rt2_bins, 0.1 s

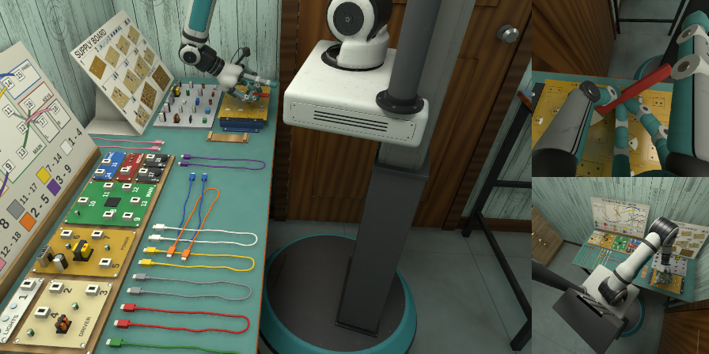R 377 -210 859, -69 -36 -62, 26 68 -68, 9, tips 0 -12 146, 100 -32 140, 7 11 145, -5 11 145, -63 -19 146. Base. Camera -31 914 1461, 24 -74 -62, -95 -32 1

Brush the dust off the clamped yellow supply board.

0 127 130 128 128 128 128 230 128 128 128 128 128 128 128 128 128 128 128 128 128 128 128 128 128 128
